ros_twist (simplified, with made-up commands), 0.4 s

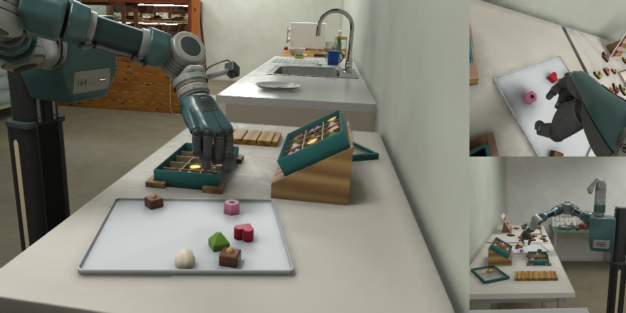R 601 -207 82, 0 1 -100, 85 -53 -1, 28, tips 15 17 124, 15 76 125, 6 43 74, -10 41 66, -21 39 59. Base. Camera 992 -927 352, -42 86 -29, 90 44 3

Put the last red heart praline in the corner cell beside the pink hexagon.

twist: {linear: {x: 0.166, y: -0.137, z: -0.014}, angular: {x: -0.01, y: 0.01, z: -0.25}}
gripper: {position: 0.028}
thumb: {thumb_x: 0.000, thumb_y: 0.000, thumb_z: 0.000}
index: {index_x: 0.000, index_y: 0.000, index_z: 0.000}
middle: {middle_x: 0.000, middle_y: 0.000, middle_z: 0.000}
ring: {ring_x: 0.000, ring_y: 0.000, ring_z: 0.000}
little: {little_x: 0.000, little_y: 0.000, little_z: 0.000}
cmd_vel: {linear: {x: 0.000, y: 0.000}, angular: {z: 0.000}}
